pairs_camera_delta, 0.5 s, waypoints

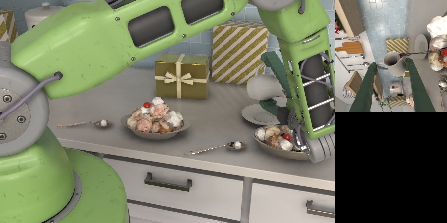R 281 -85 1062, -11 -45 89, 8 89 46, 115. Camera 644, -3 -88 -48

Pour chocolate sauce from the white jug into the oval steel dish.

position x=+4 y=+0 z=-2 rotation rx=+0.3 ry=-0.4 rz=+0.7 grip=-11
